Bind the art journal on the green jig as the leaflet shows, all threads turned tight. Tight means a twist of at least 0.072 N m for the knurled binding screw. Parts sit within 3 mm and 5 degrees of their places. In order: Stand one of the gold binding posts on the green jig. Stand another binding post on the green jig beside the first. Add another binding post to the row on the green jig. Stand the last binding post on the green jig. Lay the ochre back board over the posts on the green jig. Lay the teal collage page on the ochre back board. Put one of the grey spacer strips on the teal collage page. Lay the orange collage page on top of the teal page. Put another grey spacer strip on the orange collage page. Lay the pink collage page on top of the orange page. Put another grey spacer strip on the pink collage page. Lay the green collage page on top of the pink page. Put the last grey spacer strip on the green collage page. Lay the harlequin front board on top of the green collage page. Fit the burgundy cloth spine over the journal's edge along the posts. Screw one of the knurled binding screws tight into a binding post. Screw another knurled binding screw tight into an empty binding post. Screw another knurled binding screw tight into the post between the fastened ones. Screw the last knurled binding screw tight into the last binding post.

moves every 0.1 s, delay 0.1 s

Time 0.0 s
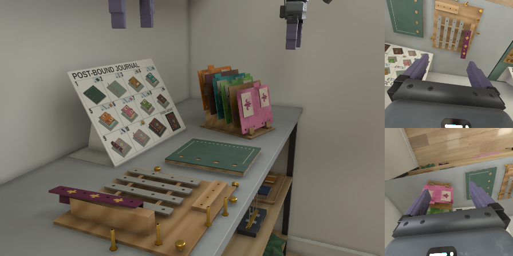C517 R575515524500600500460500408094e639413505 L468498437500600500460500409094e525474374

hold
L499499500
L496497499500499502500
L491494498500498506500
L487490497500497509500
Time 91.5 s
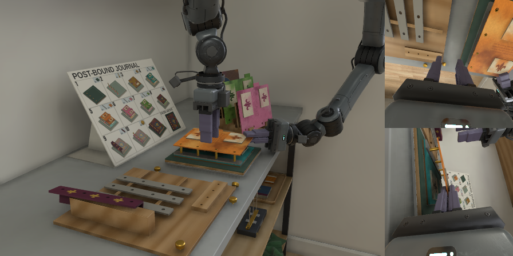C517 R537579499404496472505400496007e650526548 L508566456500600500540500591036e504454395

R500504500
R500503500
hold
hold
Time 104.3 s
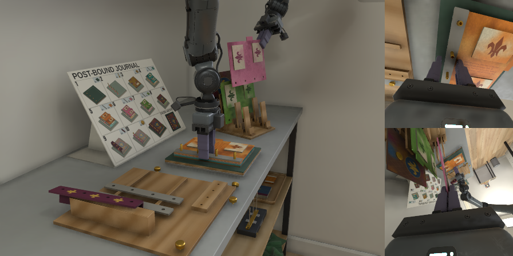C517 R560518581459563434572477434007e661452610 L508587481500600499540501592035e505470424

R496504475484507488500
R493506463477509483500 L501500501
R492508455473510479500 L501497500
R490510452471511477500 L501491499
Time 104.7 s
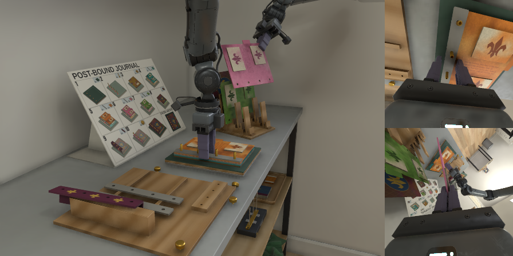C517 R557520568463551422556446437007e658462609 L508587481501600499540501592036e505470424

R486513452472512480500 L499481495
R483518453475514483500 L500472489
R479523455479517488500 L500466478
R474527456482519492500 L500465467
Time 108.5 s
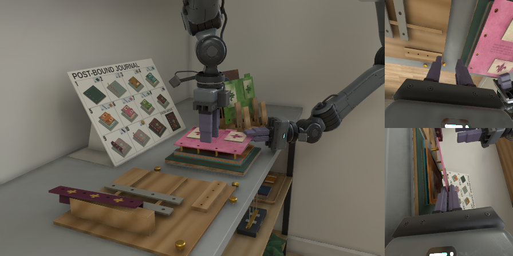C517 R537578499404497471504400496007e660525532 L508566456500600500541500591036e504455395

hold
R501501501
hold
R500501501
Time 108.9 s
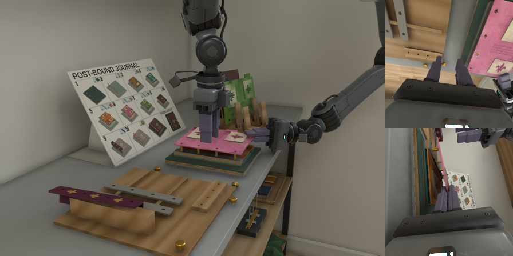C517 R537578499404497471505400496007e660525532 L508566456500600500541500591036e504455395

R499501500
hold
R500501500
R501502500
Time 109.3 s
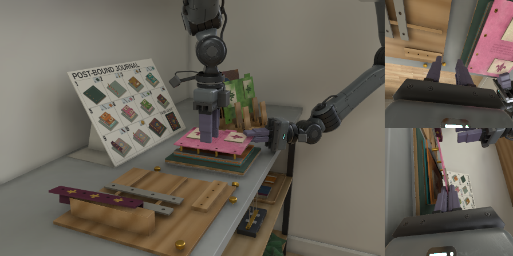C517 R537578499404497471505400496007e659525532 L508566456500600500541500591036e504455395

R501504500
R500506500
R500506500
R500506500
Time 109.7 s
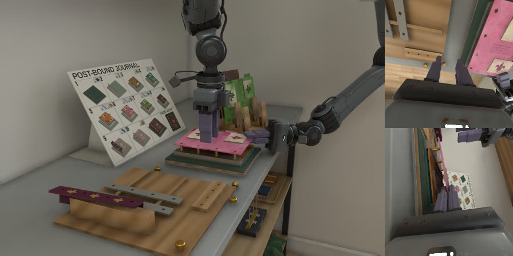C517 R537579499404495471506400497007e659525532 L508566456500600500541500591036e504455395

hold
hold
hold
R501498500504501496500
R501493500
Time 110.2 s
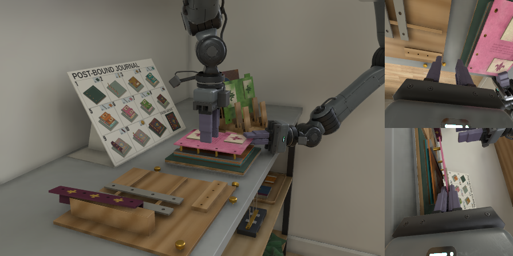C517 R537580499404495471506400497007e659525531 L508566456500600500541500591036e504455395

R501491500503500497500
R499489500
R499490500
R500493501
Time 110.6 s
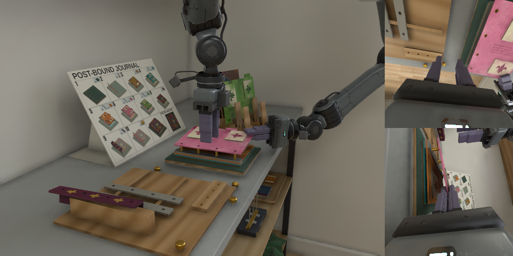C517 R537576499404501471502400493007e662524532 L508566456500600500541500591036e504455395

R501495503
R502497505
R504497508
R505497510
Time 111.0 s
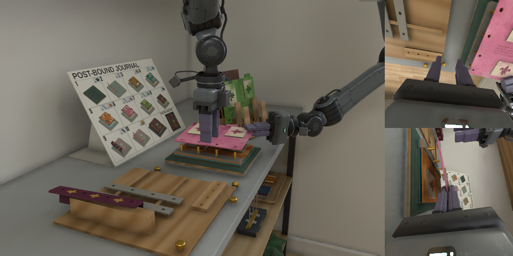C517 R538574500404500471502400493007e664524533 L508566456500600500541500591036e504455395

R504497509
R502498506e503499506
R501499503e501500504
Re500500501
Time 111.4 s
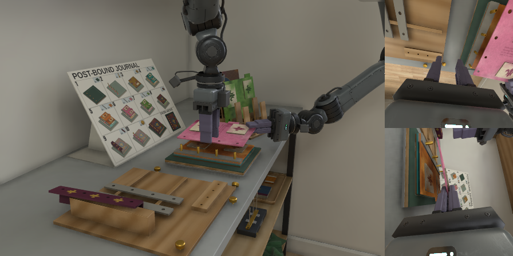C517 R539573504404500471502400493007e666523535 L508566456500600500541500591036e504455395

hold
hold
hold
R498501496499500501500
R496503492
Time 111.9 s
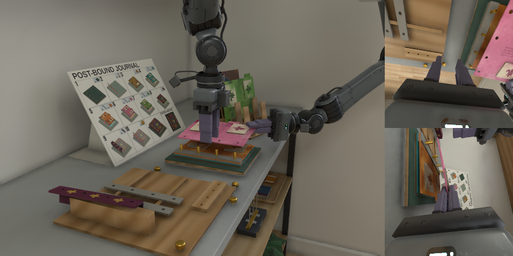C517 R539573504404500471502400493007e666523535 L508566456500600500541500591036e504455395

R494506489499500501500
R494507489499500501500
R497506493499500501500
R499504497
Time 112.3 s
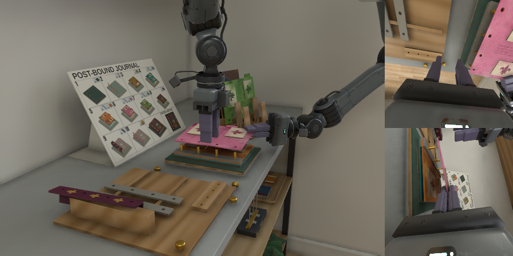C517 R537575500404498471503400495007e662524532 L508566456500600500541500591036e504455395

hold
hold
R500500500
hold
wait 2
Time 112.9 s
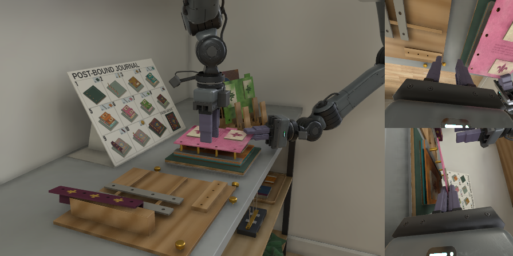C517 R537577499404498471503400495007e661525532 L508566456500600500541500591036e504455395

R500502500
R500503500500499501500
R499503500
hold
R500501499
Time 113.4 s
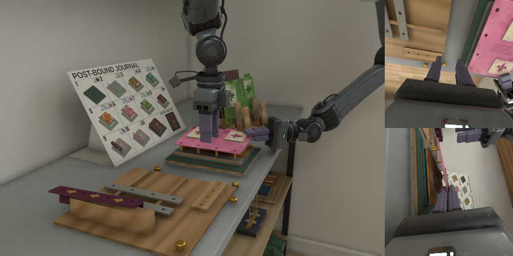C517 R537578499404497471504400495007e660525532 L508566456500600500541500591036e504455395

R501501498
R501500500
R501500501
hold
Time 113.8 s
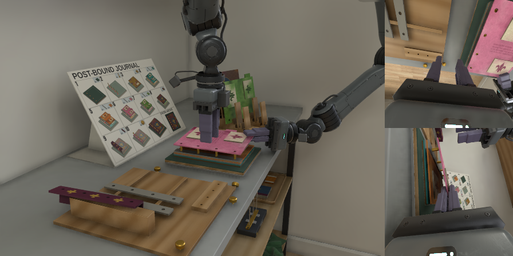C517 R537578499404497471504400495007e660525532 L508566456500600500541500591036e504455395

R499500501
hold
R499500500
R500500499
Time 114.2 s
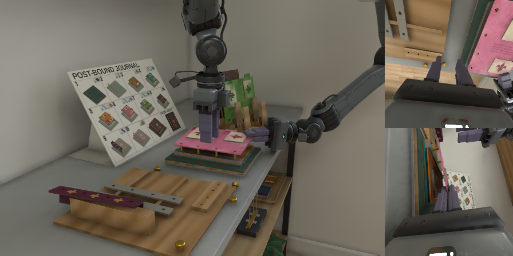C517 R537578499404498471504400495007e660525532 L508566456500600500541500591036e504455395

R500500498
R501500499
R502500500
R501500501
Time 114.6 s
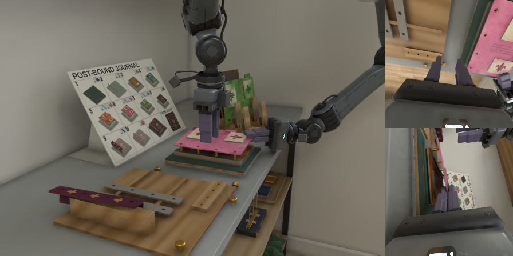C517 R537578499404497471504400495007e660525532 L508566456500600500541500591036e504455395

R499501501
R499503500
R499504500
R500504500
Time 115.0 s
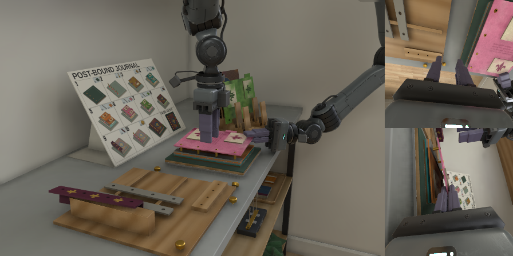C517 R537579499404498471504400495007e659525532 L508566456500600500541500591036e504455395

R500503500
R500502500
hold
hold
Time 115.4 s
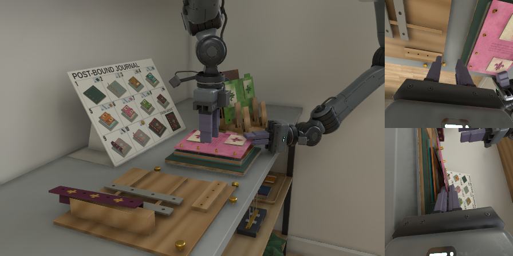C517 R537581499404497471504400495007e658526532 L508566456500600500541500591036e504455395

R500500500501500500500 L499506509
R500500500501500500510 L497514520
R500500500500500500508 L496521532499499500500
L495524537
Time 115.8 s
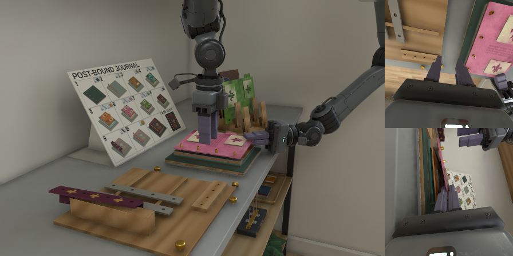C517 R537581499404498471504400495007e658526532 L508569460500600500541500591036e503457399

L496521533
L496516523
L497515512
L500516504
